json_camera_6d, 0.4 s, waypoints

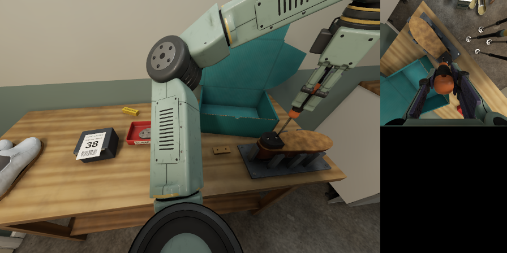R 289 -72 339, 3 67 74, -60 60 -52, 31. Base. Head -4 46. Camera 498, 0 -69 -72
{"arm": {"position": [0.289, -0.072, 0.339], "rotation": [0.798, 0.433, -0.420, -0.602, 0.603, -0.522], "gripper": 0.031}, "base": [0.000, 0.000, 0.000], "head": [-0.068, 0.804]}

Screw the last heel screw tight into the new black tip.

{"arm": {"position": [0.286, -0.070, 0.342], "rotation": [-0.029, 0.739, -0.673, -0.999, -0.005, 0.038], "gripper": 0.022}, "base": [0.000, 0.000, 0.000], "head": [-0.071, 0.802]}
